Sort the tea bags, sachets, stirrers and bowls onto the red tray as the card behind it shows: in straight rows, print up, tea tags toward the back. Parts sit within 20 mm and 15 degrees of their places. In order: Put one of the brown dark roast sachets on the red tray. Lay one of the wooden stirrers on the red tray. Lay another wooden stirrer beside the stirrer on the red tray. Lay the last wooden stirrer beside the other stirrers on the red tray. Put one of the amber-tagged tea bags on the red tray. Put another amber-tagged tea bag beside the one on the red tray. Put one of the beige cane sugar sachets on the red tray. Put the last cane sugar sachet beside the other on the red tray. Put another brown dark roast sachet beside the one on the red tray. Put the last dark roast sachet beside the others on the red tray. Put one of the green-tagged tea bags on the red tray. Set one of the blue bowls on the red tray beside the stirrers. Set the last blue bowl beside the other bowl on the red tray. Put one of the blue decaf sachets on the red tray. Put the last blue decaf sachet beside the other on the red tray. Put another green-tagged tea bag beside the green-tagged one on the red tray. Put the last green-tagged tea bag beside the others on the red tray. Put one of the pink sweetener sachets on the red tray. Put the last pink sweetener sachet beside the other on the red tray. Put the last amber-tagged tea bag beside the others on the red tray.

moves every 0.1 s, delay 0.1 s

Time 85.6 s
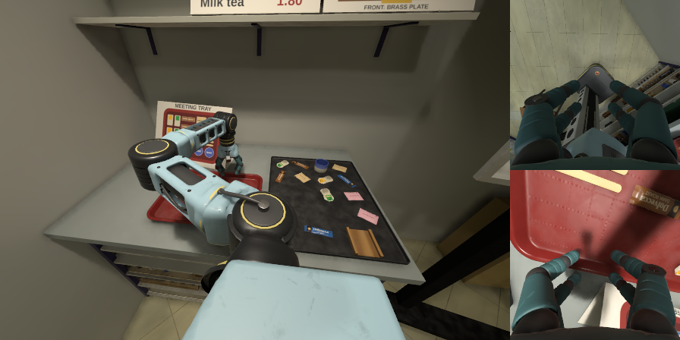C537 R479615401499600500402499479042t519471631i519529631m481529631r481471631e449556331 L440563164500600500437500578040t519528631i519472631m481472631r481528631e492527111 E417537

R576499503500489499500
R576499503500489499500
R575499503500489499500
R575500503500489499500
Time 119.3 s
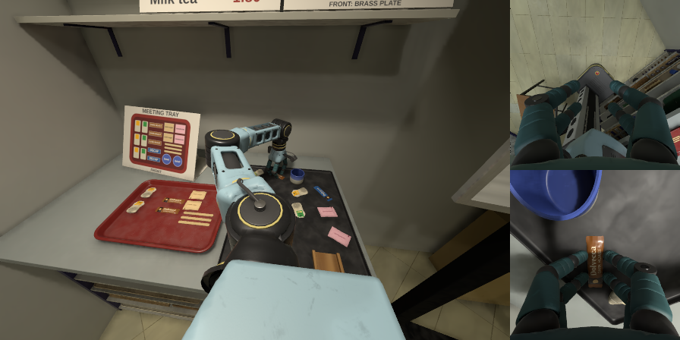C537 R525626412500600500434499425018t519484631i519519632m481518632r481483631e479561353 L440563164500600500437500578040t519528631i519472631m481472631r481528631e491527111 E417537

Rt500505500r500505500
Rt500499500i500493499m500498499r500505500
Ri500492499r500499500
Rt500501500i500496499m500497499r500502500
Rt500506498i500491496m500491497r500507497
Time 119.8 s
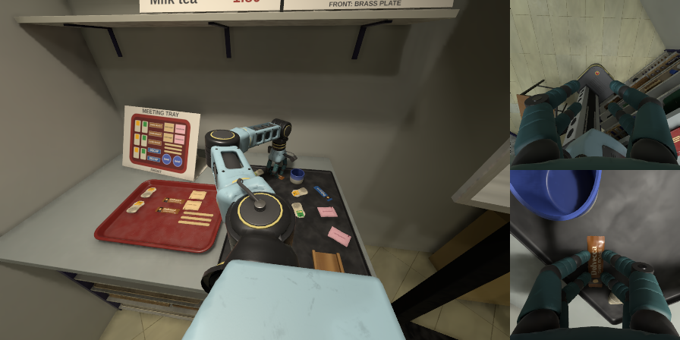C537 R525626412500600499434499425014t519486631i519516632m481515631r481486631e479561353 L440563164500600500437500578040t519528631i519472631m481472631r481528631e491527111 E417537

Rt500508498i500489496m500489497r500510497
R501499500i500490496r500509496
R500494500i500492497m500491497r500508497
R500488500t500504498
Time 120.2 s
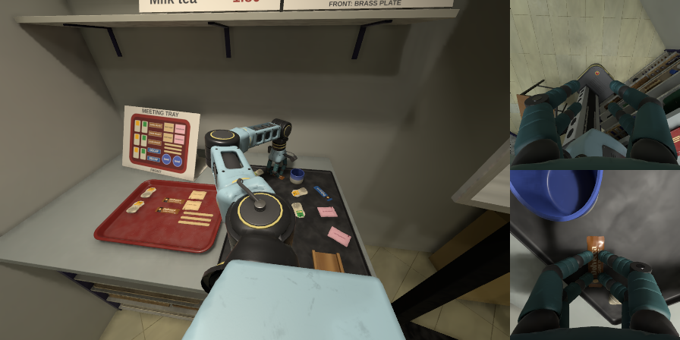C537 R525625412500600500434499425005t519490630i519512630m481511630r481490630e478561353 L440563164500600499437500578040t519528631i519472631m481472631r481528631e491527110 E417537

R500481500
R501476499
R501474499
R501481499e498498499
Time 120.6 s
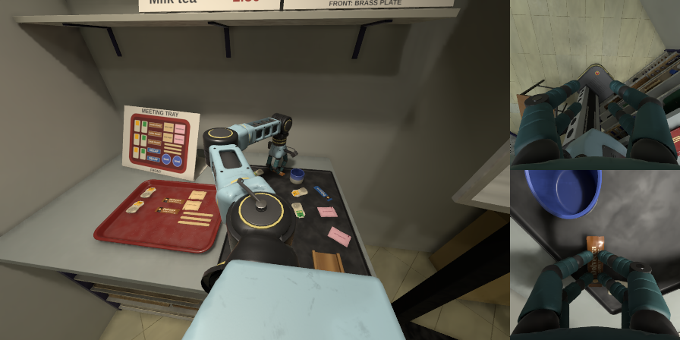C537 R525618412500600500434500425005t519490630i519511630m481511630r481490630e478559353 L440563164500600499437500578040t519528631i519472631m481472631r481528631e491527110 E417537

Re499503498
hold
hold
hold
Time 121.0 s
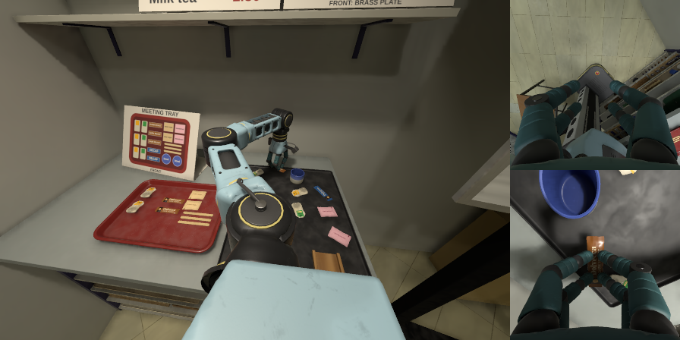C537 R525616412500600500434500425005t519490630i519511630m481511630r481490630e477559352 L440563164500600499437500578040t519528631i519472631m481472631r481528631e491527110 E417537

hold
R489499495
R475499492
R455499486500497500500
R441499482500493500500
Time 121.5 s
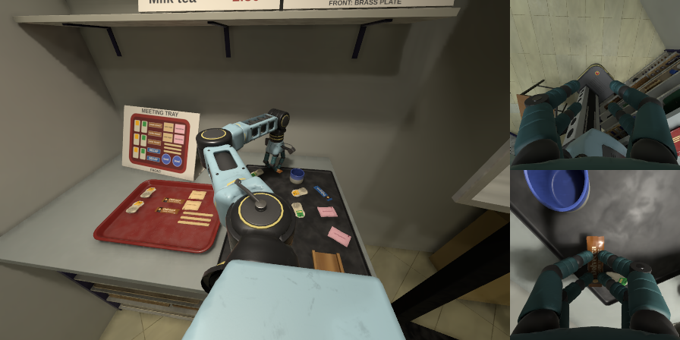C537 R517616410500600500434500425005t519490630i519511630m481511630r481490630e471559349 L440563164500600499437500578040t519528631i519472631m481472631r481528631e491527110 E417537

R431498479500490500500
R428498478500488500500
R427499477499487500500
R427499477499486500500
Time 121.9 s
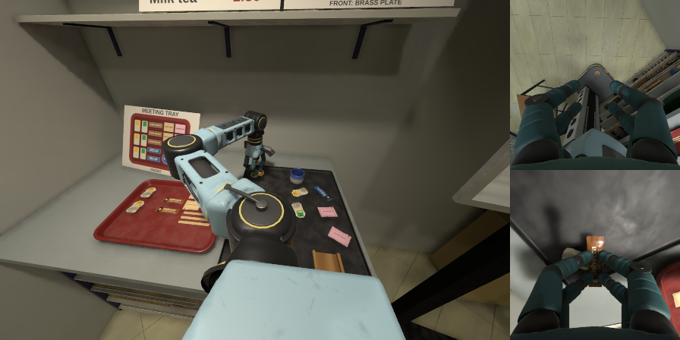C537 R491616402500600501446501416005t519490630i519511630m481511630r481490630e454559337 L440563164500600499437500578040t519528631i519472631m481472631r481528631e491527111 E417537

R426499477499486500500
R426499477499486501500
R426499477499485501500
R426499477499485501500
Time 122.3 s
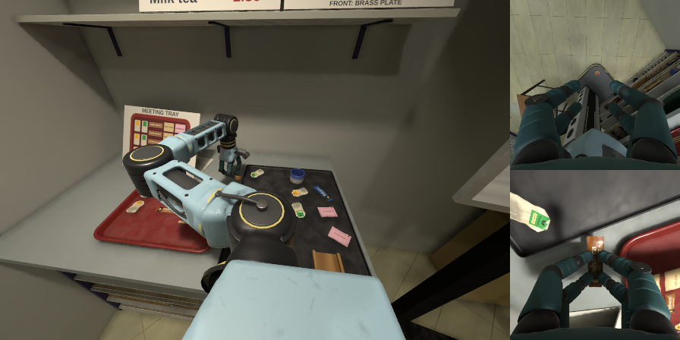C537 R465615394500600500462500408005t519490630i519511630m481511630r481490630e444558323 L440563164500600499437500578040t519528631i519472631m481472631r481528631e492527111 E417537

R426499478500485501500
R427499478500486501500
R430500479500487501500
R433502479500488500500
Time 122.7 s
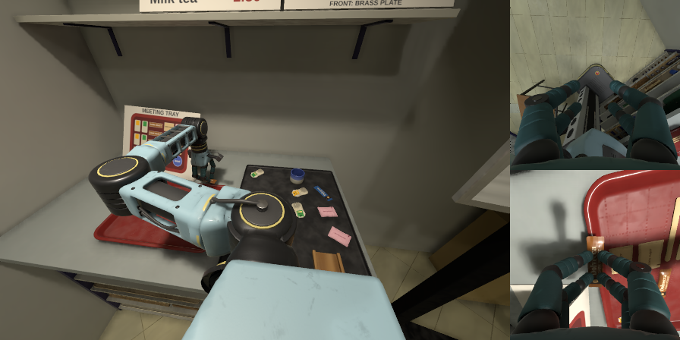C537 R440615386500600500477500403005t519490630i519511630m481511630r481490630e438558311 L440563164500600499437500578040t519528631i519472631m481472631r481528631e492527111 E417537

R441506481500490500500
R449511484499492501500
R463517489499494501500
R476521493
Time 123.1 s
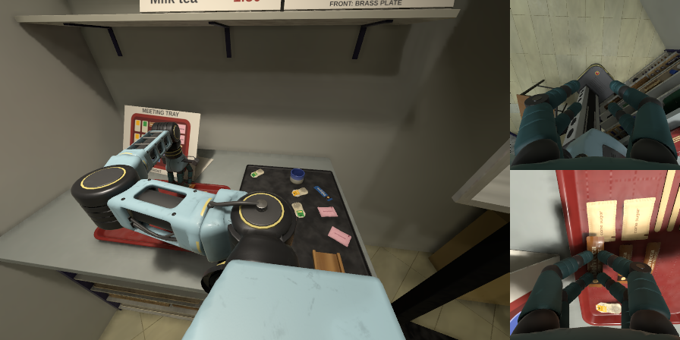C537 R423620381501600500487500401005t519490630i519511630m481511630r481490630e437559307 L440563164500600500437500578040t519528631i519472631m481472631r481528631e492527111 E417537

R488520497500498501500
R496517498
R500511499
R501506500m500493497r500507497
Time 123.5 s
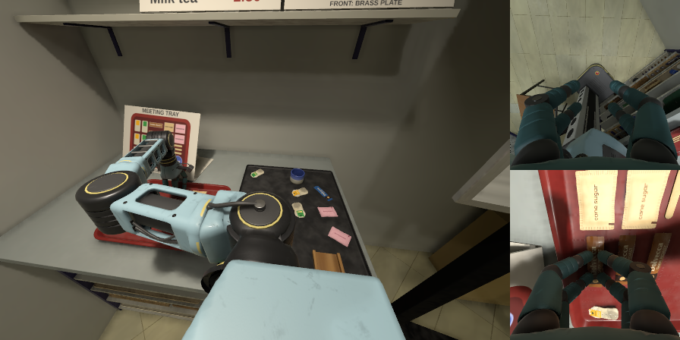C537 R421625380500600500488500401005t519490630i519511630m481511630r481490630e437562306 L440563164500600500437500578040t519528631i519472631m481472631r481528631e492527111 E417537

Rt500501499i500497498m500496498r500503498
Rt500495501i500503500m500503500r500496500
Rt500492501i500507501m500508501r500492501
Rt500491501i500508501m500509501r500491501
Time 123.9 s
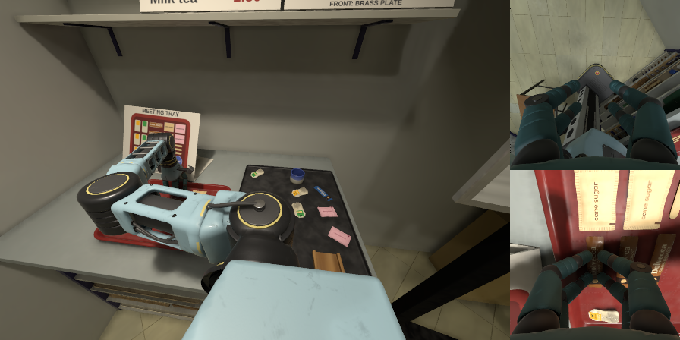C537 R421626381500600500488500401014t519485631i519515630m481514631r481486630e437563307 L440563164500600500437500578040t519528631i519472631m481472631r481528631e492527111 E417537

Rt500494501i500506501
Rt500498500
Rm500501500r500499500
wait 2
R503488500t500488500i500512500m500512500r500488500
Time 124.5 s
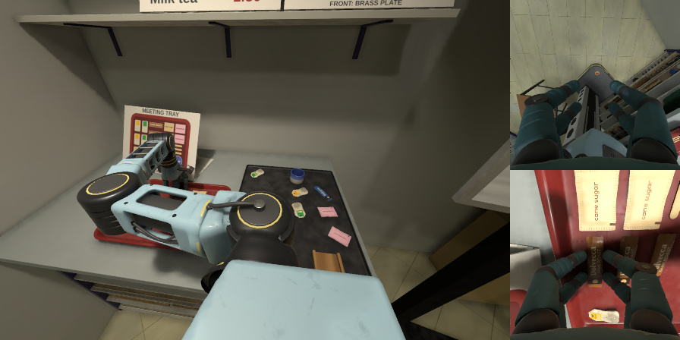C537 R421626381500600500488500401021t519481631i519519631m481519631r481481631e437563307 L440563164500600500437500578040t519528631i519472631m481472631r481528631e492527111 E417537

R509477502500499500500
R527471510500495500500i500511500
R546474517500490500500
R562482523500486500500e505495519
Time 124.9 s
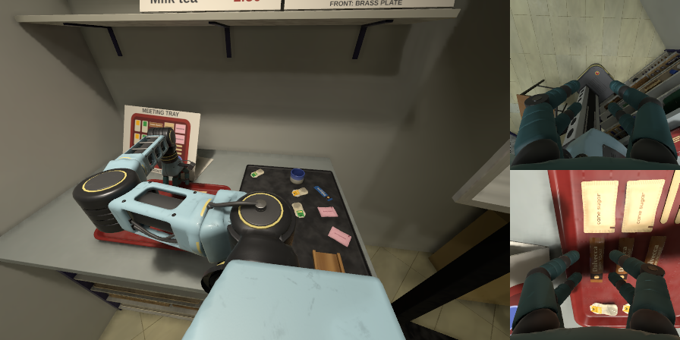C537 R429618384500600500493500400044t519469631i519530631m481530631r481469631e438559308 L440563164500600500437500578040t519528631i519472631m481472631r481528631e492527111 E417537

R569490526500483500500e508499525
R572496527500481500500e512502530
R573499527500480499500
R573500527500479499500
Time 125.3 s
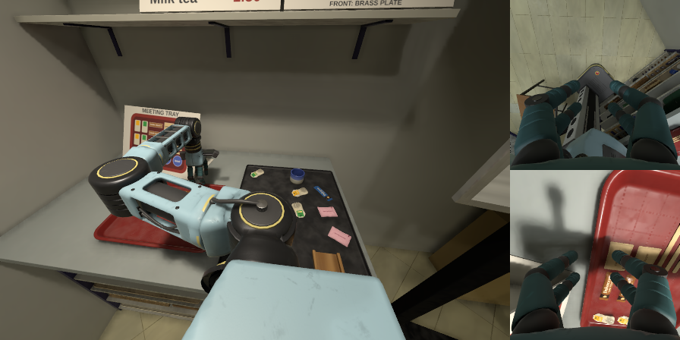C537 R449615392499600500511500401045t519469631i519531631m481531631r481469631e441558318 L440563164500600500437500578040t519528631i519472631m481472631r481528631e492527110 E417537

R573500527500479499500
R573499527501479500500
R573500526501479500500
R571501525501481500500
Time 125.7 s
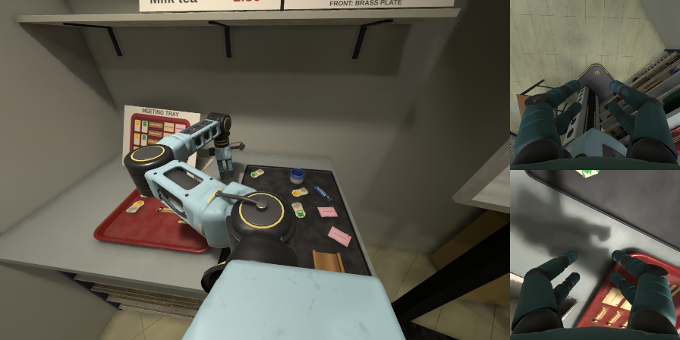C537 R477615402499600499539500408046t519469631i519531631m481531631r481469631e450558332 L440563164500600500437500578040t519528631i519472631m481472631r481528631e492527110 E417537

R568502524501483499500
R559504521501487499500
R549507517501491499500
R532511511501495500500
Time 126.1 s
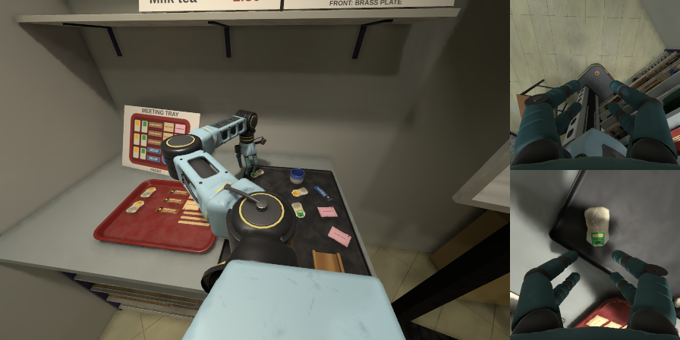C537 R498617410500600499554499416046t519469631i519531631m481531631r481469631e462559343 L440563164500600500437500578040t519528631i519472631m481472631r481528631e491527110 E417537

R517513506
R507509502
hold
hold
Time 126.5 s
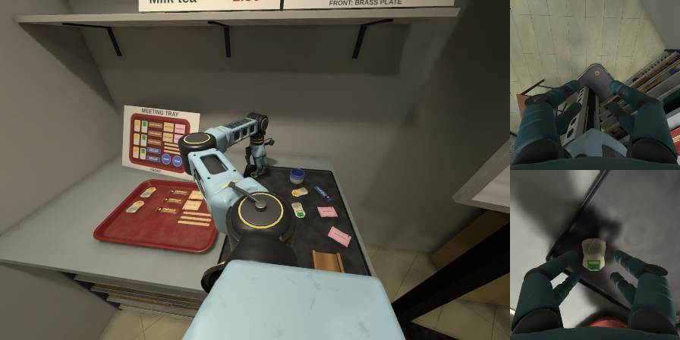C537 R502620412500600500556500417046t519469631i519531631m481531631r481469631e465560346 L440563164500600500437500578040t519528631i519472631m481472631r481528631e491527110 E417537

hold
R503501503500501500500
R506503506500502500500
R506509505500502500500
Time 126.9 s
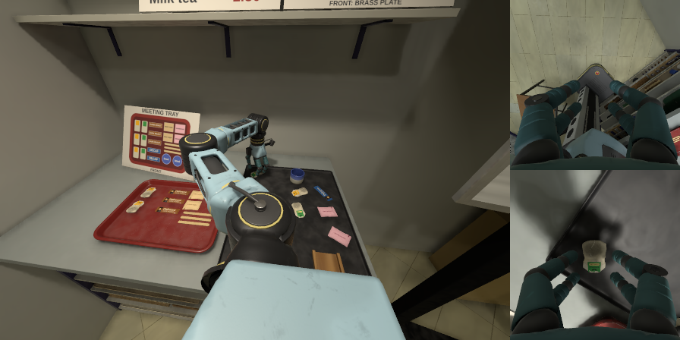C537 R503621413500600500555500416046t519469631i519531631m481531631r481469631e466560347 L440563164500600500437500578040t519528631i519472631m481472631r481528631e491527110 E417537

R504514503
R502514500
R501510499
hold
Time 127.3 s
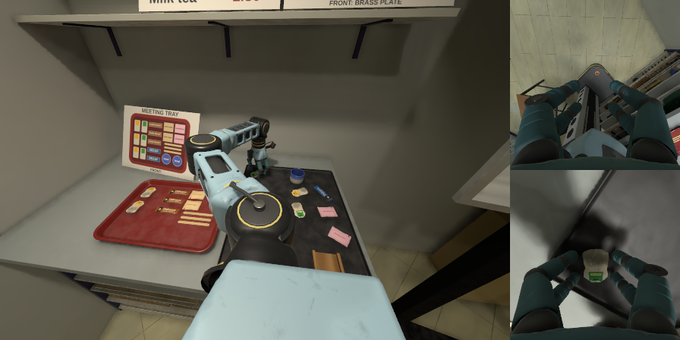C537 R503626414500600500554500416046t519469631i519531631m481531631r481469631e468562347 L440563164500600500437500578040t519528631i519472631m481472631r481528631e491527110 E417537

hold
hold
Rt500505500i500495500m500495500r500505500
hold
hold
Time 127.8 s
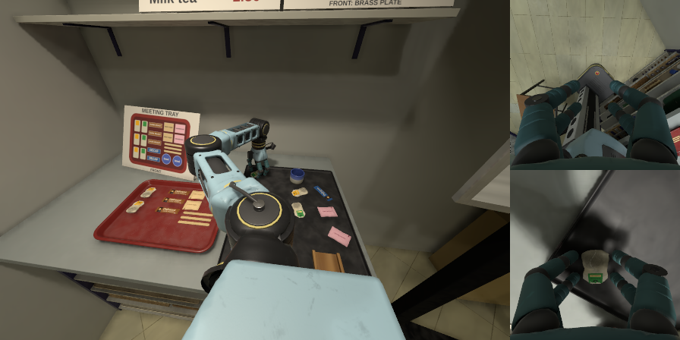C537 R503626414500600500554500416040t519472631i519529631m481529631r481470631e467562347 L440563164500600500437500578040t519528631i519472631m481472631r481528631e491527111 E417537

Rt500505500i500495500m500495500r500505500
Rt500505500i500495500m500495500r500505500
Ri500495500m500495500r500505500
Rt500499500i500501500m500495500r500505500
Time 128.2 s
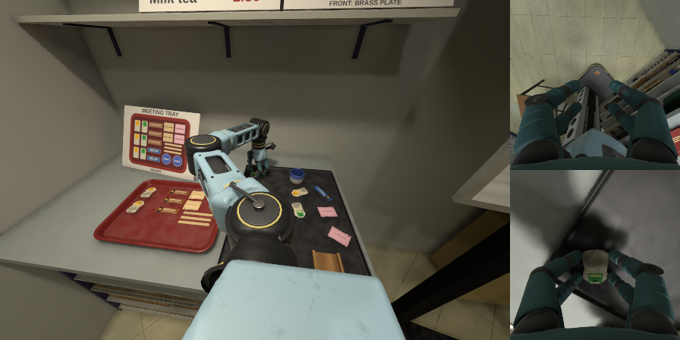C537 R503626414500600500554500416034t519476631i519526631m481525631r481475631e467562347 L440563164500600500437500578040t519528631i519472631m481472631r481528631e491527111 E417537

Rm500501500r500505500
Rt500502500i500498500m500498500r500501500
Ri500497499m500497499r500502499
R501500500
R501497500
R501493500
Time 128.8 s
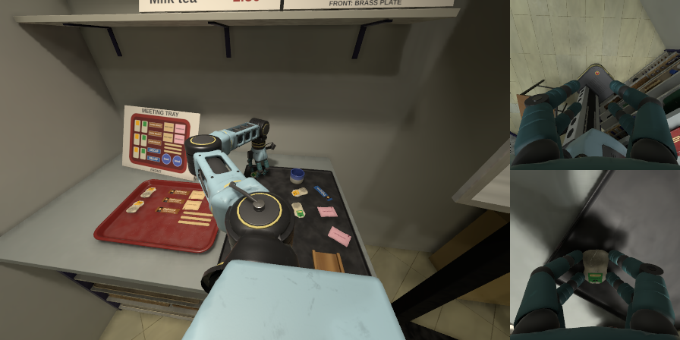C537 R503626414500600500554500416033t519476631i519526631m481524631r481477631e467562347 L440563164500600500437500578040t519528631i519472631m481472631r481528631e491527111 E417537

R501487500m500499500
R500481499m500499500
R500476499t500501499i500498500m500499500r500501500
R501475499t500505500i500497501m500496501r500503501
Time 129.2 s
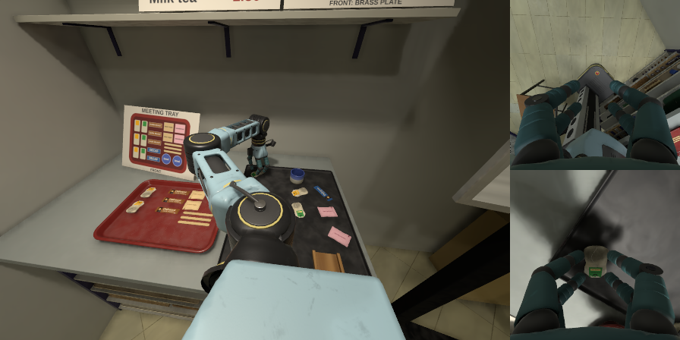C537 R503619414500600500554500416029t519478631i519524630m481522631r481478630e467560347 L440563164500600499437500578040t519528631i519472631m481472631r481528631e491527110 E417537

R501481499t500505500i500497501
Ri500496500m500496500r500504500
Rt500505500i500495500m500495500r500505500
Rt500505500i500495500m500494500r500505500
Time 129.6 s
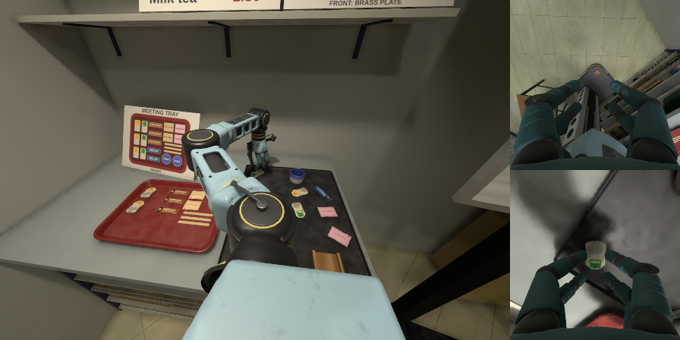C537 R503616414500600500554500416019t519484631i519519631m481517631r481482631e467558347 L440563164500600499437500578040t519528631i519472631m481472631r481528631e491527110 E417537

Rt500505500i500495500r500505500
Rt500505500i500495500m500495500r500505500
Rt500505500i500495500m500494500r500505500
Rt500505500i500495500r500505500
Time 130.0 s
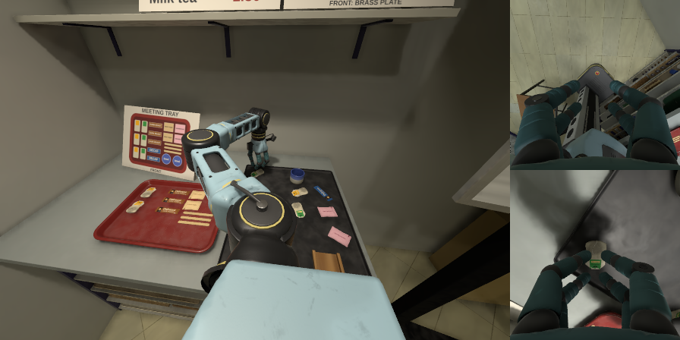C537 R503616414500600500554500416007t519490631i519514631m481511631r481488631e467558347 L440563164500600500437500578040t519528631i519472631m481472631r481528631e491527110 E417537

Rt500505500i500495500m500495500r500505500
R501500499t500491500i500505500m500508500r500494500
R499505498500501500500t500478500i500518500m500521500r500480500
R498510497500502500500t500477500i500520500m500522500r500479500
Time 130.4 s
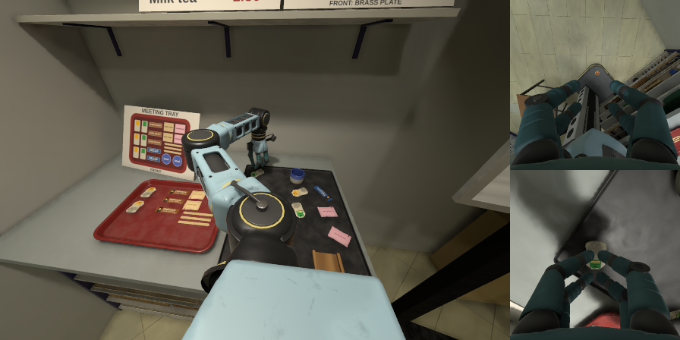C537 R503616414500600500554500416016t519484631i519516631m481515632r481484631e467558347 L440563164500600500437500578040t519528631i519472631m481472631r481528631e491527110 E417537

R498513497i500515500
R500512498
hold
hold
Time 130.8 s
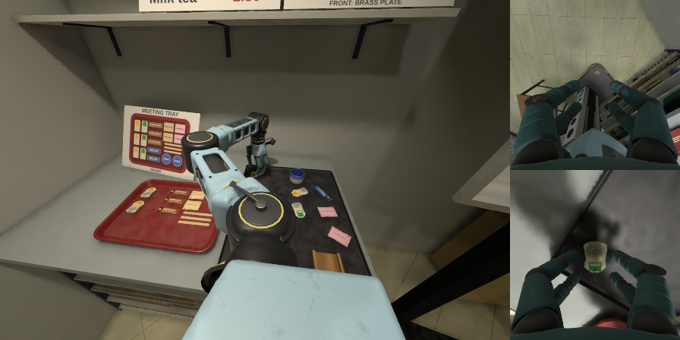C537 R503620413500600500552500415046t519469631i519531631m481531631r481469631e466560347 L440563164500600500437500578040t519528631i519472631m481472631r481528631e491527110 E417537

R500500499
hold
hold
R501499499
hold
hold
R501499498
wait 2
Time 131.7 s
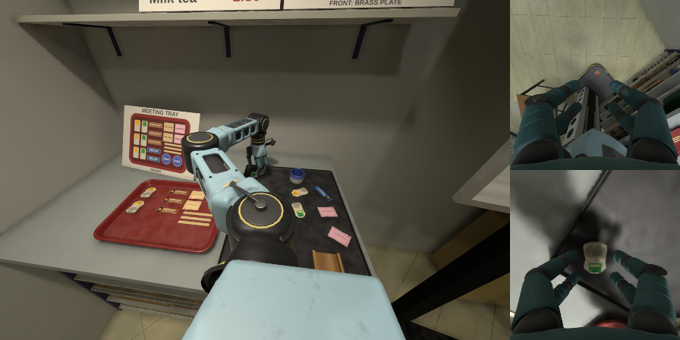C537 R503620413500600500552500415046t519469631i519531631m481531631r481469631e466560347 L440563164500600500437500578040t519528631i519472631m481472631r481528631e491527110 E417537

hold
R503500501500501500500
R505502503500503500500
R505509503
R504514501
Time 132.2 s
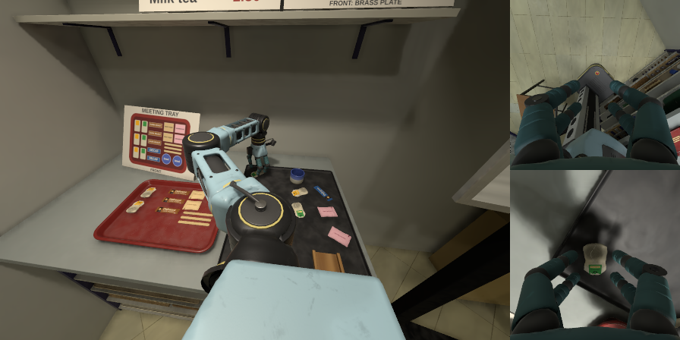C537 R504622414500600499550500414046t519469631i519531631m481531631r481469631e467560347 L440563164500600500437500578040t519528631i519472631m481472631r481528631e491527110 E417537

R502514500
R501510499
R500505499
hold
